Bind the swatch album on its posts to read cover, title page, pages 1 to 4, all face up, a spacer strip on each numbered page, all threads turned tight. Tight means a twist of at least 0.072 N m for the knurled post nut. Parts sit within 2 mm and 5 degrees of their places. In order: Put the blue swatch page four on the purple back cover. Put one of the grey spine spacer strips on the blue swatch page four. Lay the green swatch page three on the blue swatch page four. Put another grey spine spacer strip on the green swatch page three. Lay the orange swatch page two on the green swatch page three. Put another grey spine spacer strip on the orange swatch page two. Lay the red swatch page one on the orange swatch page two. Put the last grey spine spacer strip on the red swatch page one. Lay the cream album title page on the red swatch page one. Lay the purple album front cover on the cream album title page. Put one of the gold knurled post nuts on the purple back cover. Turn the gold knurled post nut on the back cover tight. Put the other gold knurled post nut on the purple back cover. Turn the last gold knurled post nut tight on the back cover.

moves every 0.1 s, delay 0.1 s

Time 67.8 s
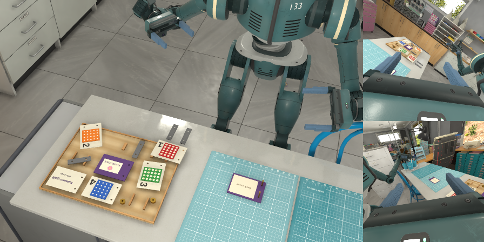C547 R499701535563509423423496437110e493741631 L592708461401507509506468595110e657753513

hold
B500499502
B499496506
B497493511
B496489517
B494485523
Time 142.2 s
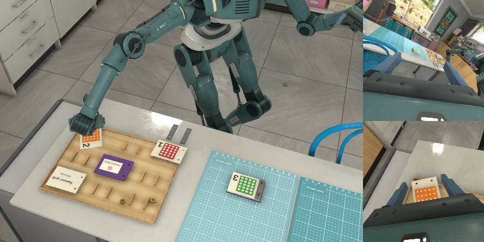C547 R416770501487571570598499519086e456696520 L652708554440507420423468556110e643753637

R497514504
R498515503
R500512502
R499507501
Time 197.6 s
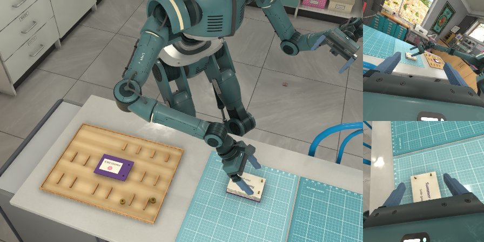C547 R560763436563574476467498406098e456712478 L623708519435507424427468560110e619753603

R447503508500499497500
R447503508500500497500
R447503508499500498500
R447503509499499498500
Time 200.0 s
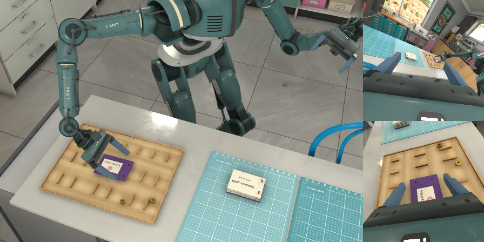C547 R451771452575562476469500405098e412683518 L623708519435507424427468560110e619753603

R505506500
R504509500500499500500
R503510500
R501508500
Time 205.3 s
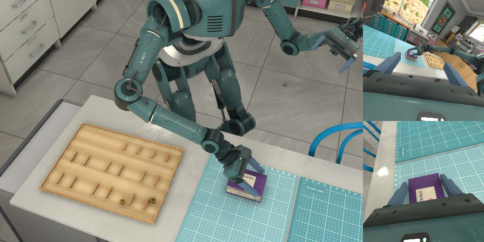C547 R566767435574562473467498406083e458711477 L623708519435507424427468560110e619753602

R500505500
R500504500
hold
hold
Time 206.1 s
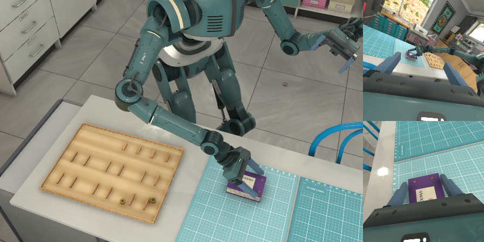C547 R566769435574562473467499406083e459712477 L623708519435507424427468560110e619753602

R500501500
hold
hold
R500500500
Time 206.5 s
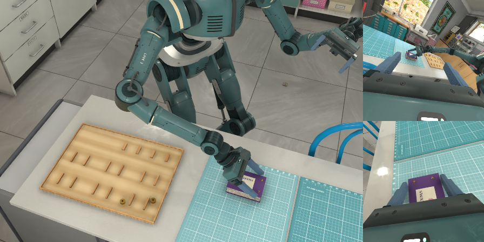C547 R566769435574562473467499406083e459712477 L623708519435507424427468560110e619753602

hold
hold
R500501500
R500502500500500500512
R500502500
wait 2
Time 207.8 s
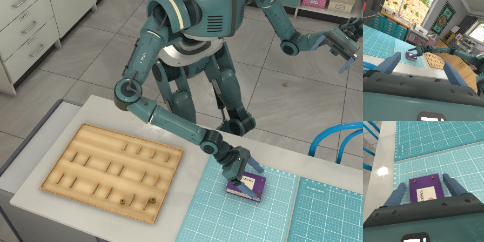C547 R565768436574562473467498406093e457711477 L623708519435507424427468560110e619753602

R463487498503495507460
R454498496504493510460
R449503495504492511460
R449503495504492511467
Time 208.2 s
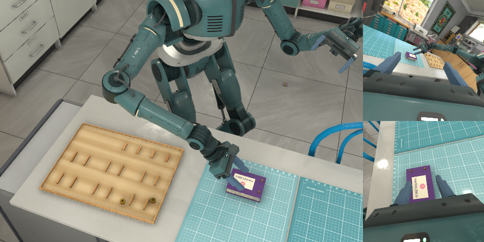C547 R550763435568570480473499404057e448704480 L623708519435507424427468560110e619753602

R448504495503492512500
R448504494503492512500e486487507
R448505494502493512500e487488507
R449504494502493512500
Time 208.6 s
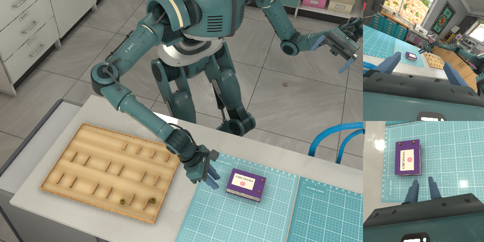C547 R528765432557582490484499401024e440700484 L623708519435507424427468560110e619753602

R449505495502492513500
R449503493501492513500
R449504494501493512500
R448504494501493512500
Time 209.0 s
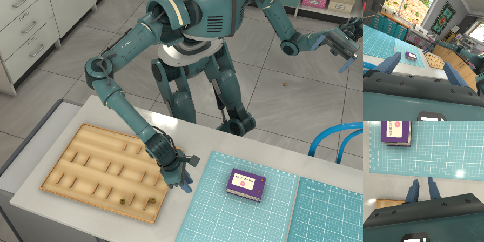C547 R503767428540592498497499400024e435696487 L623708519435507424427468560110e619753602

R449504494500493513500
R449504494500493513500
R449505494500493513500
R449506494499492512500
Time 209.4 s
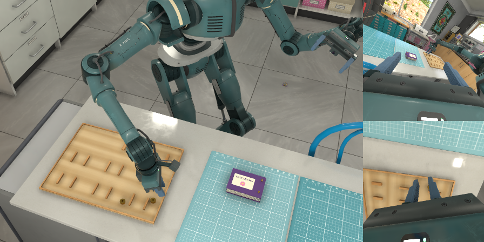C547 R484768426525597501506499400024e433696488 L623708519435507424427468560110e619753602

R449507494499492512500
R453508495499493512500
R462508496499495510500
R472507497499496507500
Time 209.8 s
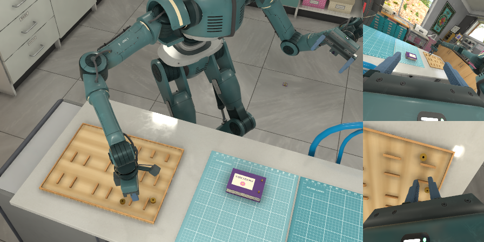C547 R463771423507600501517500401024e432695490 L623708519435507424427468560110e619753602

R483504498499498504500
R492502499499499502500
R497501499
hold
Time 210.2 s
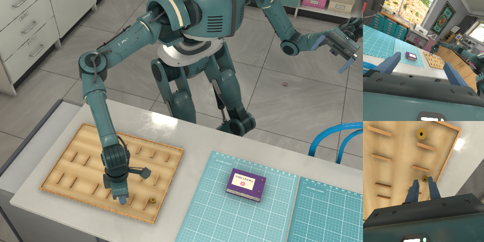C547 R455773422500600500521500402024e431695490 L623708519435507424427468560110e619753602

hold
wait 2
R501503499
R501507498
R501510498
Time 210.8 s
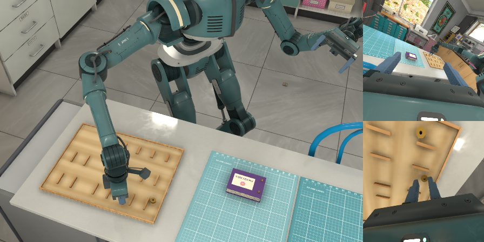C547 R455774422500600499521499402024e432696490 L623708519435507424427468560110e619753602

R501510499
R500507500
R499504500
R500502500
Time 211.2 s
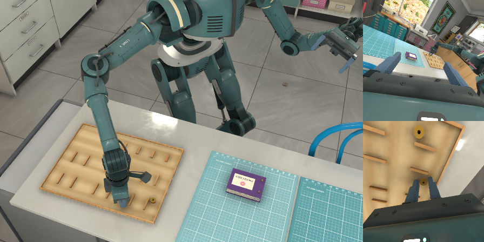C547 R455778421500600500521500402024e433697489 L623708519435507424427468560110e619753602

hold
R500500500500500500486
hold
hold
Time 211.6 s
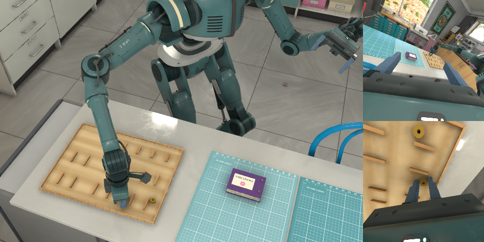C547 R455778421500600499521499402023e433697489 L623708519435507424427468560110e619753602

hold
hold
hold
R500493500
R501485500
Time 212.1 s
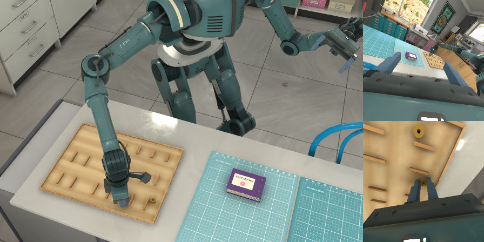C547 R455777421500600500521500402017e433697489 L623708519435507424427468560110e619753602

R506473501500498500500
R514467502500496500500
R530476504500491500500
R545489506501486500500
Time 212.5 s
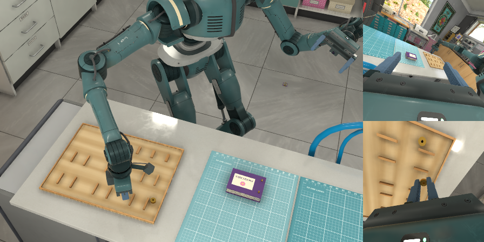C547 R459766422500600499525499403017e431695490 L623708519435507424427468560110e619753602

R555497507501484500500e515501487
R557499507500484500500
R556500508500483500500
R555501508500483500500
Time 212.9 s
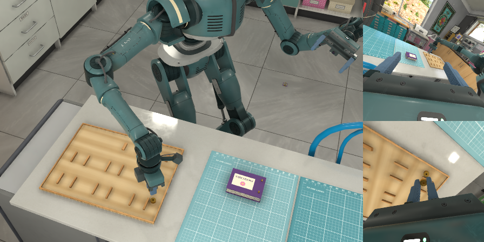C547 R481765425500600499547500412017e437695486 L623708519435507424427469560110e619753603

R556500507500483499500
R555499507500484499500
R556499508500483500500
R555499508500483500500
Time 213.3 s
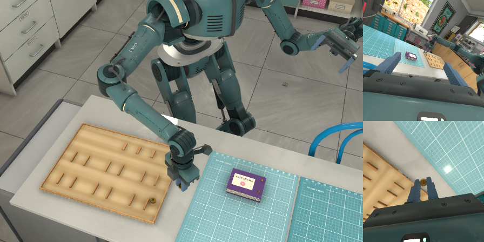C547 R508765429500600499570499428017e451699478 L623708519435507424427468560110e619753603

R556500507500484500500e537501485
R555500507500484500500e540501486
R555499507500483500500
R556499508500483500500
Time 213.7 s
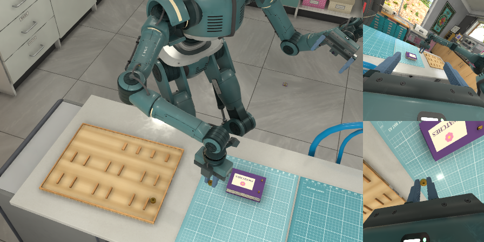C547 R529764432500600499583500445017e463699473 L623708519435507424427468560110e619753602

R556499508500484499500
R555500508500484499500
R554501507500483500500
R553502507500484500500
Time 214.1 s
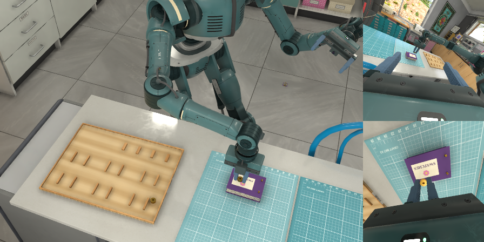C547 R552764436500600500594500467017e483701470 L623708519435507424427468560110e619753602

R545504507500487500500
R534504505500490500500
R520503503500494499500
R511502501500493499500
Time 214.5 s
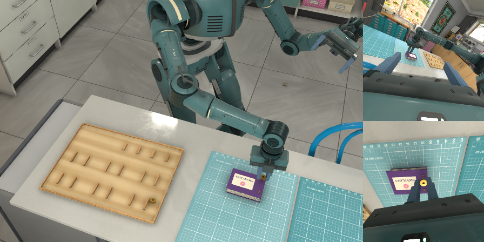C547 R570765439500600500599500484017e502702473 L623708519435507424427468560110e619753602

R504501500500479500500
R501500500500462500500
R500500500500454500500
R499500500500452500500
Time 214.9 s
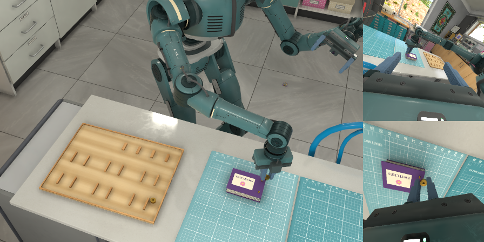C547 R571766439500600499595500531017e505702473 L623708519435507424427468560110e619753602

R500500500501452500500
R500500500501455500500
R500500500500471500500
hold
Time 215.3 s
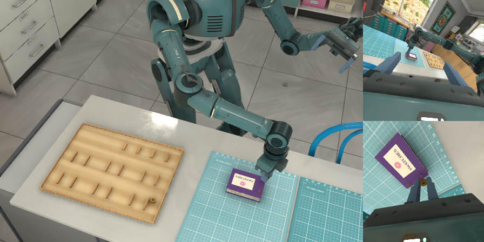C547 R571766439500600500563500578017e505702473 L623708519435507424427468560110e619753602

R500499500500498500500
hold
hold
hold
R496503501
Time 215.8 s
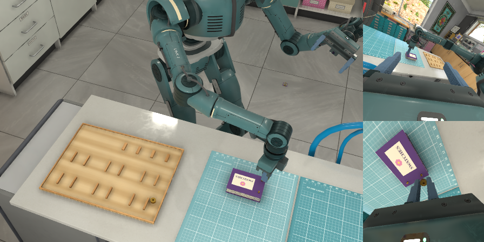C547 R571766439500600499560501580017e505702473 L623708519435507424427468560110e619753602

R493506502
R492506501
R495504501
R498504501
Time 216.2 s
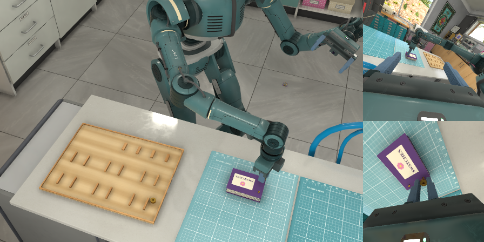C547 R569768439500600499560501580017e502702473 L623708519435507424427468560110e619753602

R499505501
R500505500
R500504500
R500503500
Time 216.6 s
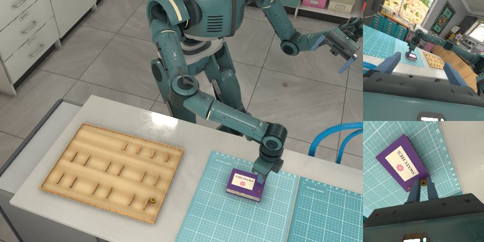C547 R569770440500600500560500580017e502703473 L623708519435507424427468560110e619753602

R500503500
hold
hold
R500502500500523500500
R500502500499546500500
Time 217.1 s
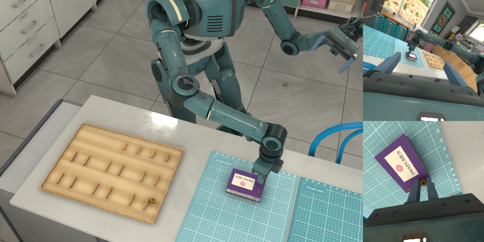C547 R569770440500600499560501580017e502704473 L623708519435507424427469560110e619753602

R500502500499556500500
R500502500500557500500
R500502500500558500500
R500502500499558500500
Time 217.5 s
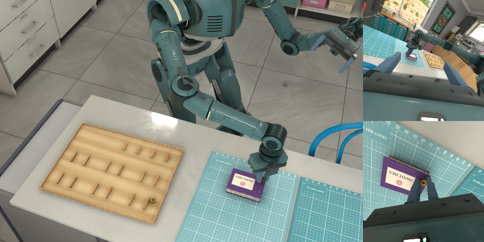C547 R569770440500600500600500510017e502704473 L623708519435507424427468560110e619753602

R500502500499558500500
R500502500500557500500
R500502500500558501500
R500502500500558501500
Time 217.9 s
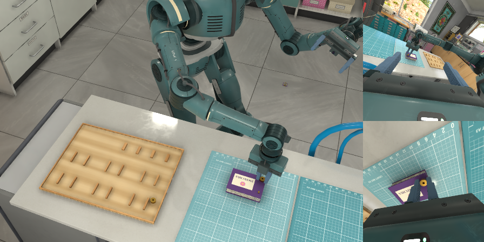C547 R569770440500600499581499441017e502705473 L623708519435507424427468560110e619753602

R500502500500558500500
R500502500499557500500
R500502500499558501500
R500502500500558501500
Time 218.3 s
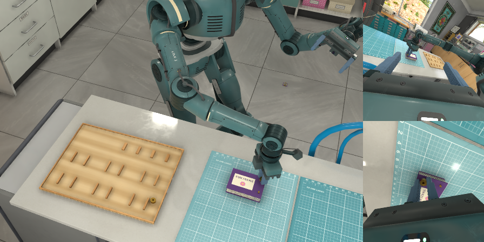C547 R569770439500600499500499400017e502706473 L623708519435507424427468560110e619753602

R500502500500558500500
R500502500499557500500
R500502500499557500500
R500502500500557501500
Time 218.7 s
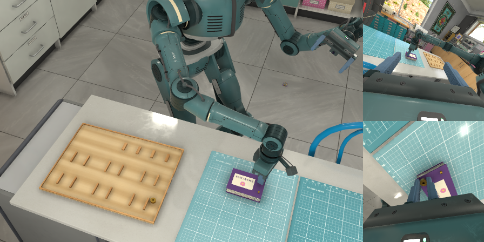C547 R569770439500600499433500425017e502706473 L623708519435507424427468560110e619753602

R500502500500557501500
R500502500499557501500
R499502500499557500500
R499502500499557500500
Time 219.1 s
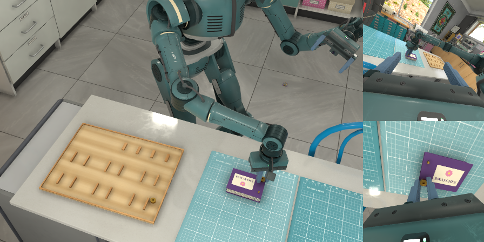C547 R569770439500600499400500499017e502707474 L623708519435507424427468560110e619753602

R499502500500558500500
R499502500500557501500
R499502500500558501500
R499502500499558501500
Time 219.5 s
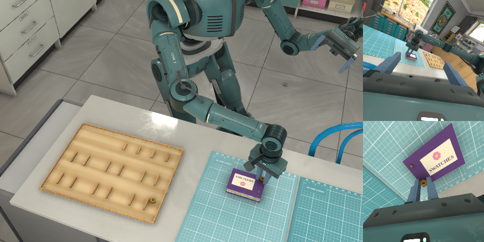C547 R569770439500600499432501573017e502709474 L623708519435507424427468560110e619753602

R499502501499558501500
R499502501500554500500
R499502500500535500500
hold
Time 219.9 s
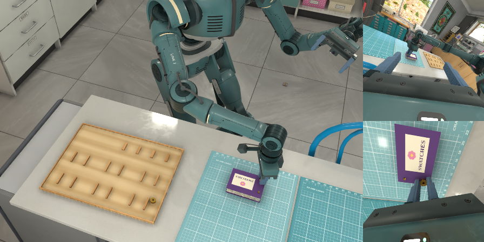C547 R569770439500600499507501600017e502710474 L623708519435507424427468560110e619753602

R499502500500503501500
hold
hold
R499502500500500500510
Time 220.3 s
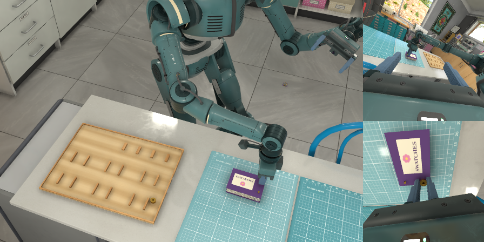C547 R569770439500600499518501598017e502710474 L623708519435507424427468560110e619753602

R499502500500500500506
hold
hold
R501500500500496500500
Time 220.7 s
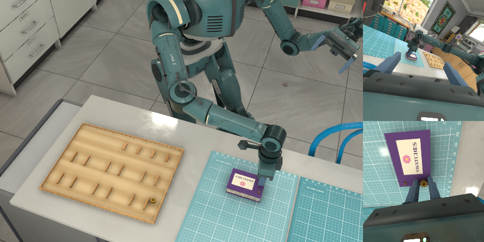C547 R568771439500600499518501598023e501710474 L623708519435507424427468560110e619753602

R501500500500478500500
R500500500501459500500
R500500500501449500500
R500500500501447500500
